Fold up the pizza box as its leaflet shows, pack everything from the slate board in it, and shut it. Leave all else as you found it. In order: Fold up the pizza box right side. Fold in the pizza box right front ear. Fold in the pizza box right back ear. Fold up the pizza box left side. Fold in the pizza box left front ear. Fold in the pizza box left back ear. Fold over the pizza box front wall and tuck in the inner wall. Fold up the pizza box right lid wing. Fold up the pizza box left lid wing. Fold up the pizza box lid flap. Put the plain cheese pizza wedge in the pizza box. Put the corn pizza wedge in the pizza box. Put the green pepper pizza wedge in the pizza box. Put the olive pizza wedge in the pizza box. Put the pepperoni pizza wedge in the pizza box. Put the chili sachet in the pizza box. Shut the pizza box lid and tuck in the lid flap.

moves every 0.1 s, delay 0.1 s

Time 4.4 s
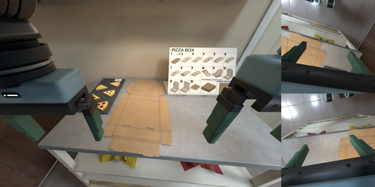C535 R548540277500600501400500499110e618488244 L468545279500600500400500500110e394514274 E500534

hold
B502503498
B507509494
B514517488
B519524484
B523528481
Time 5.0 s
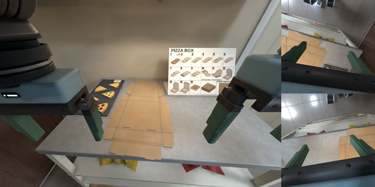C535 R548540277500600501400500499110e618488244 L468545279500600500400500500110e395514273 E500534

B523529480
B521526482
B516520486
B509512492
hold
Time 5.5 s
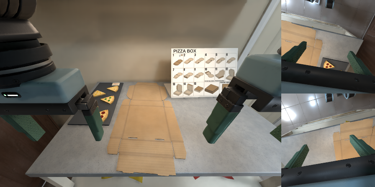C535 R548540277501600501400501499110e619488244 L468545279500600500400500500110e395514273 E500534

hold
hold
hold
hold
hold
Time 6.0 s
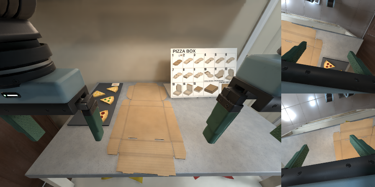C535 R548540277500600501400500499110e618488244 L468545279500600500400500500110e394514274 E500534

hold
hold
E504507
E510517
E513522
hold
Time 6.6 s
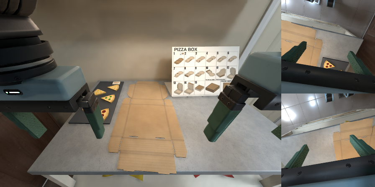C536 R548539276500600501400500501110e618488243 L468545280500600500400500501110e395513276 E501536

hold
hold
hold
hold
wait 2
L512511514500501497460
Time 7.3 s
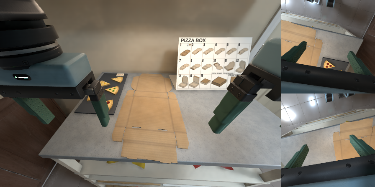C540 R550538275500600501400500504110e618486239 L470543282500600500400500504110e397512280 E503539

L523523528500502494460
L528528534499502493460
L528527534499502493460
L528527533500502493460
L528527533501502493460
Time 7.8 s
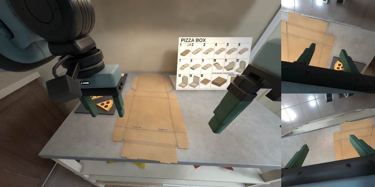C540 R550538275501600501400501504110e618486239 L482555297510599498401510507059e402520287 E503539

L528527534500502493460e514518512
L526525532500502493463
L516516520
L506506507501500498500
hold
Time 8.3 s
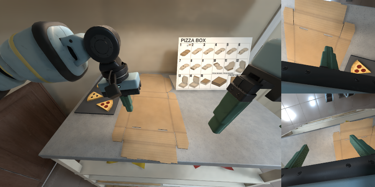C540 R550538275501600501400500504110e618486239 L494567311520598498403520510000e410530293 E503539

hold
hold
R501500501
R503499501501502500500
R506498502501503501500
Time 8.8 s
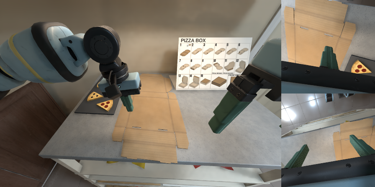C540 R550538275500600501400500504110e618487239 L494567311521598498403521510000e409530294 E503539

R509496503502505501500
R512495504502506502500e508502487 L500500500
R515494504503508502500e509503483
R518493504503509503500e512506482
R521493505503511504500e514508481
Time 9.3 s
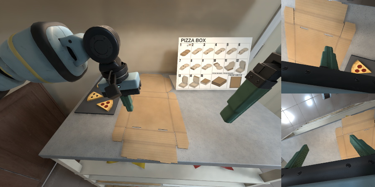C540 R557536277498600505401497516110e622488234 L494567311521598498403521510000e409529293 E503539

R523493505504512504500e515509480
R525493504504512505500e516512478
R527493503504513506500e517515477
R529494503504514507500e518519477
R530496502503514508500e518522477
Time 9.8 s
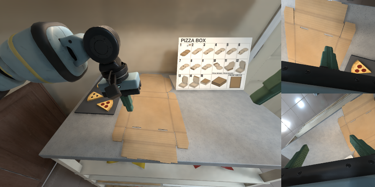C540 R570532279489599514409485538110e631494223 L494567311521598498403521510000e409530294 E503539

R530498501503514509500e518525478
R529500501503513510500e518529480
R528502501502513511500e517532483
R526505502501512511500e517535486
R524508502501510512500e515537490
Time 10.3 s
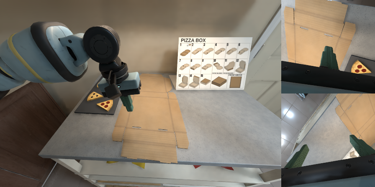C540 R586532280475594522426467558110e641509212 L494567311521598498403521510000e409530294 E503539

R520512503500509512500e514540495
R516515505499507512500e512541501
R512518508498504511500e510541507
R507521510498501510500e508543514
R502524512498499509500e505542520
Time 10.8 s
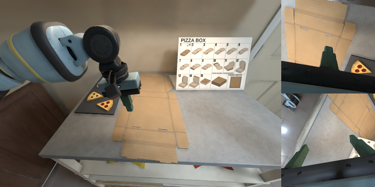C540 R595540283457587525442453567110e648531211 L494567311521598498403521510000e409530294 E503539

R496525514497496507500e502538525 Le500501499
R490526516496494505500e499535530
R483523517497492503500e495529536
R478523517497490501500e492527540
R474520517498489499500e489522542
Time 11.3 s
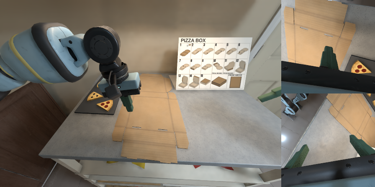C540 R590553291446583515441450564110e648552225 L494567311520598498403521510000e409530294 E503539

R470518517498488498500e487516542
R467516515499488496500e484509542
R466513513499487494500e482504542
R466511512500487493500e481499540
R467509511501488492500e479496539
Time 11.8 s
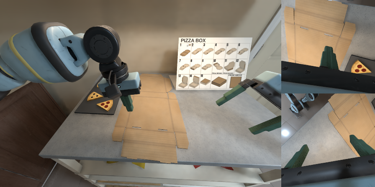C540 R573562299451587500424457549110e640559248 L494567311520598498403521510000e409530294 E503539

R468507508501488490500e478492537
R470505507502489490500e478488534
R472505506502489489500e478486531
R475504505502490489500e477485528
R478502504503491489500e478483524
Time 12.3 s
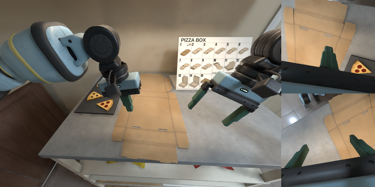C540 R556565303469595493409473530110e628554268 L494566311520598498403520510000e409530294 E503539

R480503503504492489500e479483521
R483502503504493489500e481484518
R486501502503494490500e483485515
R488501502503495492500e484484512
R491501502503495493500e487487509
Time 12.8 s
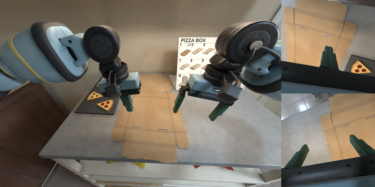C540 R547566305490599496402490516110e617545279 L494566311520598498403521510000e410530294 E503539

R493500502503496494500e489488507
R495500501502497495500
R496500501501498496500
hold
hold
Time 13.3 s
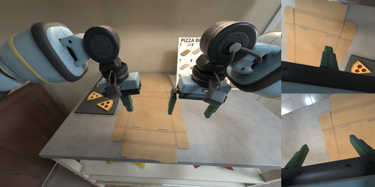C540 R543567306500600500401500510110e612540282 L494567311520598498403521510000e409530294 E503539

R500500500
hold
hold
R500500500501500499460e501495499
R500500500501500499460e502492498
R500500500500500500460e501491498
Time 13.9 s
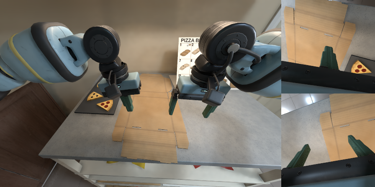C540 R543567306500600500401500510095e611540283 L494567311520598498403521510000e409530294 E503539

R500500500500500500460e503491497
R500500500500500500460e502493498
R500499499500500500460e502493498
R500500499500500500460
R500499500500500500470
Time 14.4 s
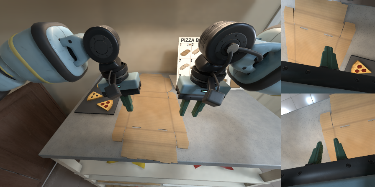C540 R543567306500600500401500510023e612536281 L494567311520598498403521510000e409530294 E503539

hold
hold
R508503513e504494496 L510511512499500494500
R516506526e507485492 L519523524499500489500
R519507532e506487493 L523528531499500487500
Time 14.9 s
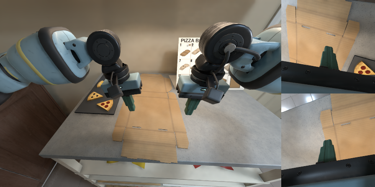C539 R546567309501600500401501510000e613534281 L496570314526597497404526510000e410532294 E503539

R519506531501500499500e503496497 L523527531499500487500
R519506530e501503500 L523527530499500486500
R518505528 L521525528499500487500
R511504518 L513516518500500492500
R504502506 L505506507
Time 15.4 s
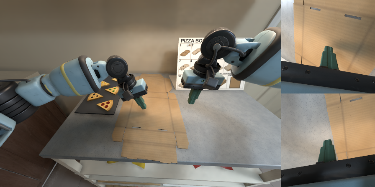C540 R555571325502600500401502510000e615532279 L508584330547588495412547509000e414547297 E503539

hold
hold
hold
R500500501 L500500500
R500509500 L501503500
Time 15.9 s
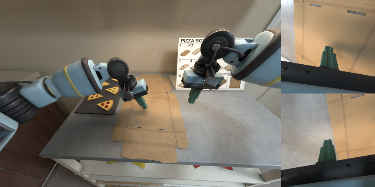C540 R556571326502600501401502510000e615533279 L508585330548588496413548509000e415549297 E503539

R500525500 L502509500
R500537500 L502514500
R501540500 L501513500
R501535500 L500511500
R500526500 L499511500
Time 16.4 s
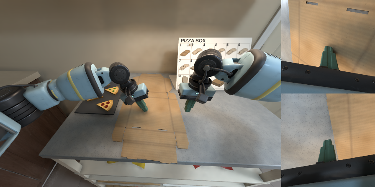C540 R556587326502600500401502510000e616539279 L509589330548588496413548509000e415551297 E503539

R500516500 L499513500499500500500
Le499501500
R500502501e500497500
hold
hold
